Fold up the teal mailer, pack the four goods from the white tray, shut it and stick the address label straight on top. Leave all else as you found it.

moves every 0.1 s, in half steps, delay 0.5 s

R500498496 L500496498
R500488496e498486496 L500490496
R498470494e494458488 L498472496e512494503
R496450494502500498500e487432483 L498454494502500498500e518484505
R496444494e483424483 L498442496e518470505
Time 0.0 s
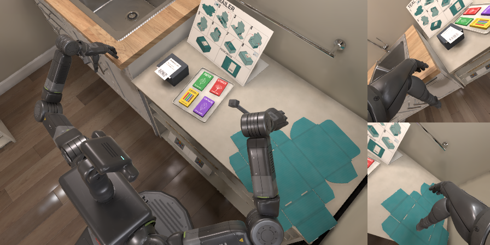C562 R549728362500600500574500567096t515488623i521606624m504606625r487607622l472604602e536720277 L382756467500600500425500433096t515512623i521394624m504394625r487393622l472396602e327753402

R500450496e483430487 L500450496e512462503
R504466500500500502500e486442491 L502462500500500502500e512466501
R506486502e492464494 Le514484503
hold
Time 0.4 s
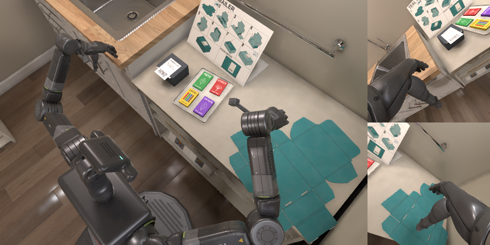C562 R548725361500600500574500567096t515488623i521606624m504606625r487607622l472604602e535717276 L382753467500600500425500433096t515512623i521394624m504394625r487393622l472396602e328752402

R502504498
L502496498500500500500
hold
R498494496500500500500
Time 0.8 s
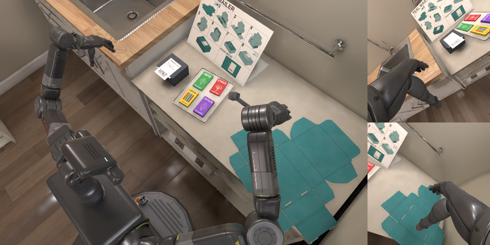C562 R548716361500600500574500567096t515488623i521606624m504606625r487607622l472604602e532703273 L382744466500600500425500433096t515512623i521394624m504394625r487393622l472396602e331746403

hold
R496500502502500504500
R490504510506502510500
R479508519513502521500
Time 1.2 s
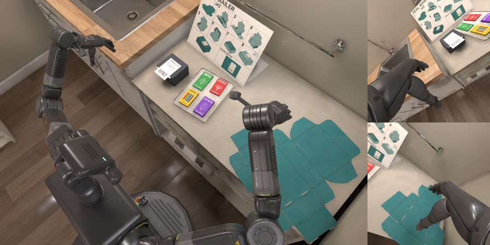C562 R549717362500600500574500567096t515488623i521606624m504606625r487607622l472604602e532702273 L383744467500600500425500434096t515512623i521394624m504394625r487393622l472396602e332746403

R467512529521504531500e502514506
R458514540526506543500e502522504
R450508548530510555500e502528506
R442502554535512569500e503536512
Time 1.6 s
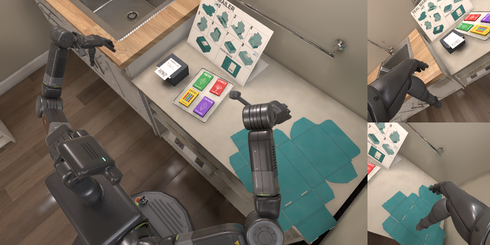C562 R548717362498600501574501567096t515488623i521606624m504606625r487607622l472604602e532702273 L383744467500600500425500434096t515512623i521394624m504394625r487393622l472396602e332746403

R438492557537516580500e502542510
R438478559540522594500e502546510
R446462556539526606500e500554510
R460446554537528619500e498560510
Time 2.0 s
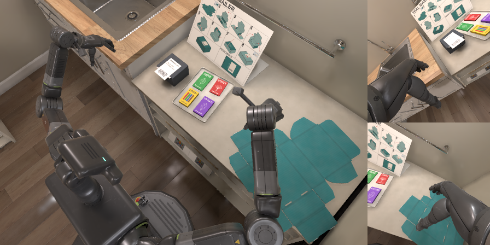C562 R541720369477596515575508565096t515488623i521606624m504606625r487607622l472604602e532704274 L383744467500600500425500434096t515512623i521394624m504394625r487393622l472396602e332746403

R482430549536530633500e496562510
R510418542532532645500e494564508
R545412530531532655500e490570506
R583412517531530663500e488572506
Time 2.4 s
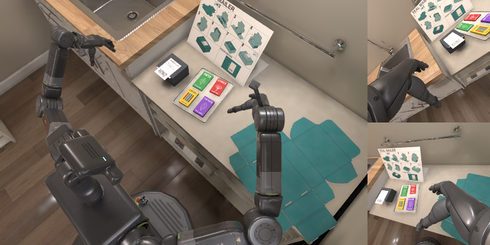C562 R528717382435564541571534561096t515488623i521606624m504606625r487607622l472604602e533712276 L383744467500600500425500433096t515512623i521394624m504394625r487393622l472396602e332746403

R618424503531528669500e486572507
R648446490531524673500e482570507
R663476477533522667500e480566507
R667510469533520659500e478562507
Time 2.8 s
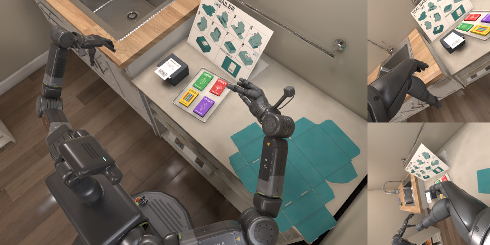C562 R525700393423485562536570562096t515488623i521606624m504606625r487607622l472604602e532723278 L383744467500600500425500433096t515512623i521394624m504394625r487393622l472396602e332746403

R659544463532520651500e478556507
R645574462530518643500
R623598463528516635500
R601622464525514629500
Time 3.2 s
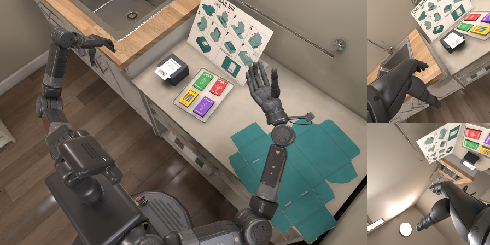C562 R551684393494420560471558576096t515488623i521606624m504606625r487607622l472604602e530736279 L383744467500600500425500434096t515512623i521394624m504394625r487393622l472396602e332746403

R573636469521514623500
R549644472517512615500
R525644477515512609500
R503640480514510601500
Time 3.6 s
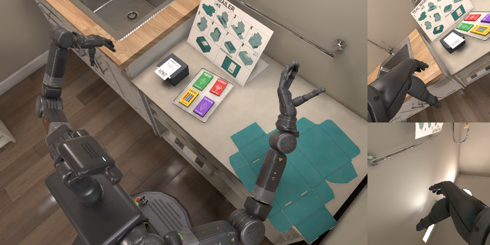C562 R586698385579452538453491588096t515488623i521606624m504606625r487607622l472604602e525748281 L383744467500600500425500433096t515512623i521394624m504394625r487393622l472396602e332746403

R487632483512508592500
R475616485507506582500
R469600487505506572500
R466582489505506560500
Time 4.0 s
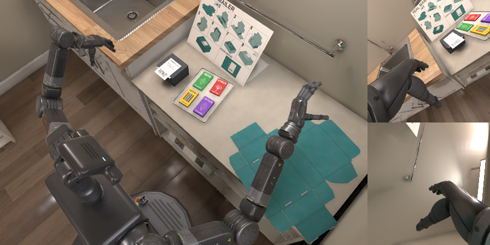C562 R598727380594519528483452586096t515488623i521606624m504606625r487607622l472604602e521755281 L383744467500600500425500434096t515512623i521394624m504394625r487393622l472396602e332746403

R468566489502504550500
R474548491502502538500
R480532493501502528500
R488518495501502516500
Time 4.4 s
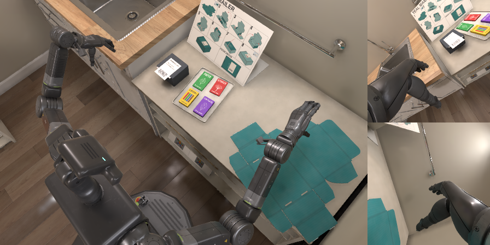C562 R594751378574561527514446583096t515488623i521606624m504606625r487607622l472604602e519760281 L383744467500600500425500434096t515512623i521394624m504394625r487393622l472396602e332746403

hold
R498498498
hold
hold
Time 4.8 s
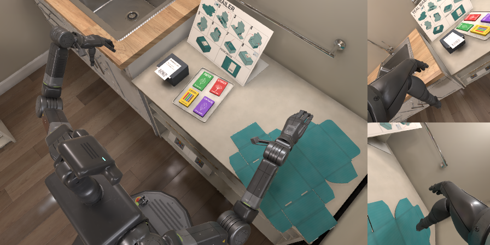C562 R587765376551582527533452581096t515488623i521606624m504606625r487607622l472604602e516763281 L383744467500600500425500434096t515512623i521394624m504394625r487393622l472396602e332746403

hold
hold
hold
R502496496
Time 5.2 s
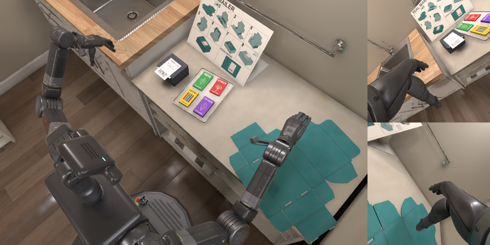C562 R586766376549583527535453581096t515488623i521606624m504606625r487607622l472604602e516764282 L383744467500600500425500434096t515512623i521394624m504394625r487393622l472396602e332746403

R502496494
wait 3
B500499498
B502496488
B505489471
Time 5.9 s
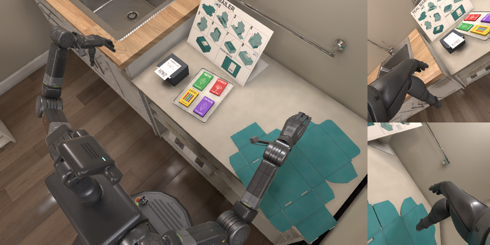C562 R587765376549583527535453581096t515488623i521606624m504606625r487607622l472604602e516763281 L383744467500600500425500434096t515512623i521394624m504394625r487393622l472396602e332746403

B507483454
B508478442
B509476438
R498496498 B508477442
B507482452
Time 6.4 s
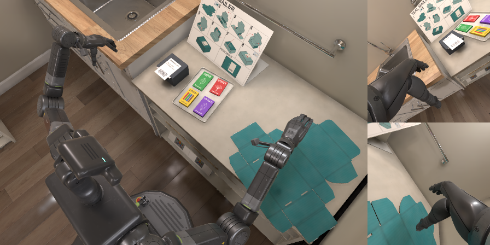C562 R589765371550583526536453581096t515488623i521606624m504606625r487607622l472604602e516764280 L387744467500600500424500435096t515512623i521394624m504394625r487393622l472396602e334746404

B504489469
hold
hold
R496496502
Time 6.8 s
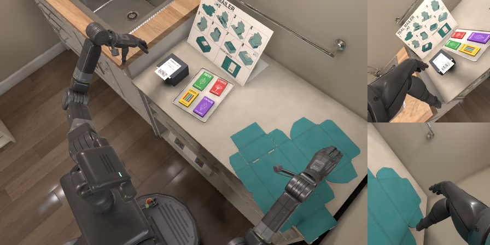C562 R609766335553583517549453573096t515488623i521606624m504606625r487607622l472604602e521763259 L425744463500600500414500449096t515512623i521394624m504394625r487393622l472396602e359746410

hold
hold
hold
hold
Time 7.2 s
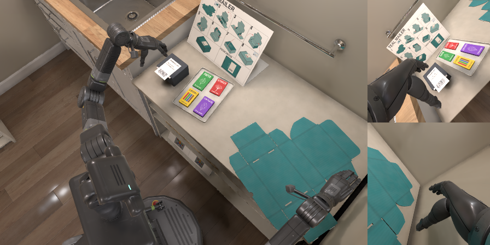C562 R615765318554583514554453569096t515488623i521606624m504606625r487607622l472604602e522764245 L441744459500600500411500455096t515512623i521394624m504394625r487393622l472396602e376746411

hold
hold
hold
hold
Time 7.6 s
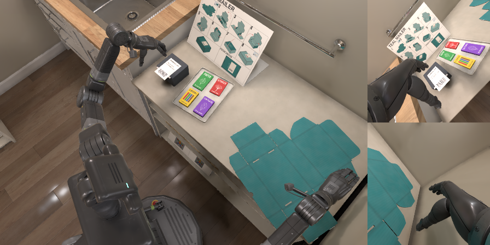C562 R614766319554583513554453570096t515488623i521606624m504606625r487607622l472604602e522763246 L441744459500600500411500455096t515512623i521394624m504394625r487393622l472396602e375746411

Rt500504501i500497501m500496500r500496500l500497502 L539508476502504496500t500497501i500503501m500504500r500504500l500503502
Rt500509501i500491501m500490500r500491500l500493504 L578522455502510494500t500491501i500509501m500509500r500510500l500507504
Rt500508501i500489501m500488500r500488500l500491504 L605530438502514492500t500488501i500511501m500512500r500512500l500509504
Rt500506500i500495500m500495500r500495500l500496502 L609528437502514490500t500495501i500504500m500500501r500506500l500504502
Rt500505500i500496500m500495500r500495500l500498501 L607526437501514488500t500489501i500505501m500502500r500505500l500504502
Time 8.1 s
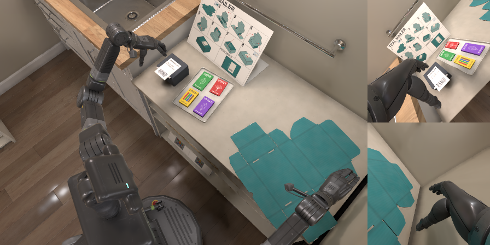C562 R614765319554583513554453570096t515488623i521606624m504606625r487607622l472604602e522763246 L441744459500600500411500455096t515512623i521394624m504394625r487393622l472396602e375746411

Rt500501500i500499500m500499500l500498501 L608526439501516486500t500498500i500502500m500503500r500502500
Rt500510501i500494500m500496500 L610526439501516488500i500503499m500504499r500502500
Rt500502500i500499500m500498500l501500500 L610524439501516488500i500499499m500500499
Rt500507500i500497500m500498500l501499500 L610522439501514488500t500485500i500506501m500504500e572534499
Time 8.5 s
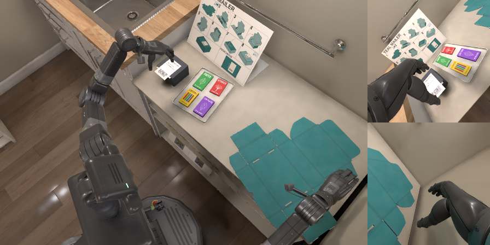C562 R614765319554583513554453570084t515497624i521595626m504595625r488596622l472596606e522763246 L455749451503600501408503461082t515502625i521405626m504404625r488404622l472404606e379747411

Rt500497500i500501500 L610522439501514486500t500500499i500501500m500503500
L610524439503514488500t500494500i500505500m500503500
Rt500497500 L610524439503514488500t500507499i500498499
L610526439501516488500
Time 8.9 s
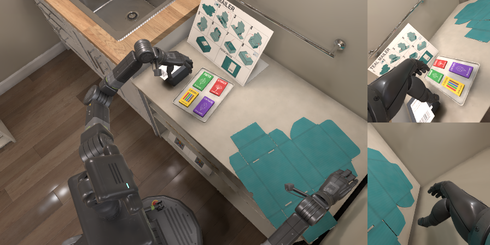C562 R614765319554583513554453570077t515501625i521592626m504593625r488593622l472594607e522763246 L473754442510600501405509469076t515498625i521408626m504405625r488407622l472406608e384749412

L608528441501516488500i500497500
L608530443501514488500t500502500
L608530443503514488500
L608530443503514488500
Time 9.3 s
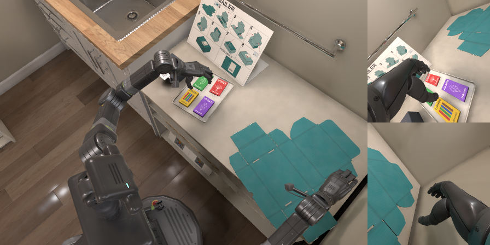C562 R614765319554583513554453570074t515502625i521591626m504591625r488593622l473593607e522763246 L495759430517599500404517478069t515494625i521411626m504408625r488407622l472407608e398756412

R500500496 L608532443501514488500
R506516492 L606532446501514488500m500499500
R511534488 L606534446501514488500
R515546485 L606536446503514488500
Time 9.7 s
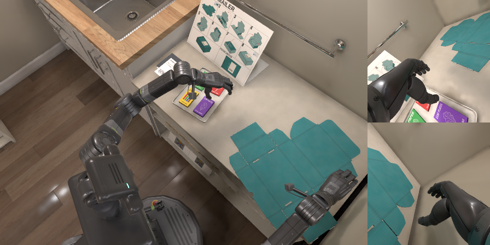C562 R614765319554583513554453570075t515502625i521592626m504591625r488593622l473593607e522763246 L518765418524597499404524489074t515498624i521408625m504409625r488407622l472407608e418763406

R517546485 L606536444501514486500
R517546485 L606536446501514486500
R515546485 L606536448501514488500
R515548485 L606538448503514488500
